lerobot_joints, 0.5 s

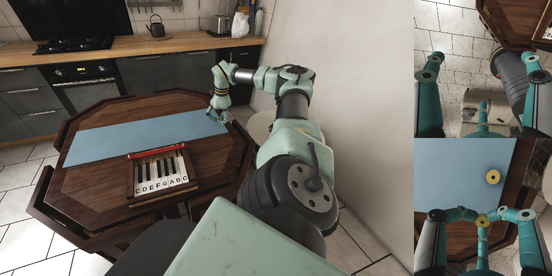R joints 109 84 -118 78 -115 97 -66, 380 -641 804, 0 0 -100, -87 -50 0, 18, tips 0 -18 132, 14 7 131, -15 8 131. L joints 122 24 -100 77 -106 125 -80, 524 136 1081, 0 0 -100, 0 -100 0, 142, tips 0 82 147, 71 -41 147, -71 -41 147. Torso joints 252. Base. Head -56 43. Camera 71 -72 1293, 41 -61 -68, -83 -56 0
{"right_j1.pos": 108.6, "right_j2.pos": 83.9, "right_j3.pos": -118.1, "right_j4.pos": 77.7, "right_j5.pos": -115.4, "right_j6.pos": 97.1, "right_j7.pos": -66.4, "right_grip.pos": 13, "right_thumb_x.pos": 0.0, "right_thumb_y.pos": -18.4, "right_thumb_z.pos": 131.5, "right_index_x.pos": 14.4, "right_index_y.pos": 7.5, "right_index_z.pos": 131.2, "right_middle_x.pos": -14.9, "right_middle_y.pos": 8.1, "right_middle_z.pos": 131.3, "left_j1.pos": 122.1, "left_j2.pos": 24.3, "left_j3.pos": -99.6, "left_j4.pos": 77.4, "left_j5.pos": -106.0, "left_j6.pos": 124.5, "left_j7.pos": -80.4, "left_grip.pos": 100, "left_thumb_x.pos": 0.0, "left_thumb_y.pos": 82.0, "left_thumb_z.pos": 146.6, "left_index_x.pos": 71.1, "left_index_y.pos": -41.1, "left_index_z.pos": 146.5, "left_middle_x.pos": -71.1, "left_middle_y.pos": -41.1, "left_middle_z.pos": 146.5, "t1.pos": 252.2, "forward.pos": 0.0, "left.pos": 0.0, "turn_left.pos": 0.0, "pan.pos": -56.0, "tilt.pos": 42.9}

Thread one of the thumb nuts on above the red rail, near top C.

{"right_j1.pos": 119.9, "right_j2.pos": 80.9, "right_j3.pos": -123.6, "right_j4.pos": 98.8, "right_j5.pos": -118.3, "right_j6.pos": 102.8, "right_j7.pos": -104.1, "right_grip.pos": 3, "right_thumb_x.pos": 0.0, "right_thumb_y.pos": -10.9, "right_thumb_z.pos": 127.4, "right_index_x.pos": 3.5, "right_index_y.pos": 1.6, "right_index_z.pos": 123.8, "right_middle_x.pos": -3.8, "right_middle_y.pos": 1.8, "right_middle_z.pos": 123.7, "left_j1.pos": 122.1, "left_j2.pos": 24.2, "left_j3.pos": -99.6, "left_j4.pos": 77.3, "left_j5.pos": -106.0, "left_j6.pos": 124.6, "left_j7.pos": -80.5, "left_grip.pos": 100, "left_thumb_x.pos": 0.0, "left_thumb_y.pos": 82.0, "left_thumb_z.pos": 146.6, "left_index_x.pos": 71.1, "left_index_y.pos": -41.1, "left_index_z.pos": 146.5, "left_middle_x.pos": -71.1, "left_middle_y.pos": -41.1, "left_middle_z.pos": 146.5, "t1.pos": 251.6, "forward.pos": -0.1, "left.pos": -0.1, "turn_left.pos": 0.0, "pan.pos": -56.0, "tilt.pos": 42.9}
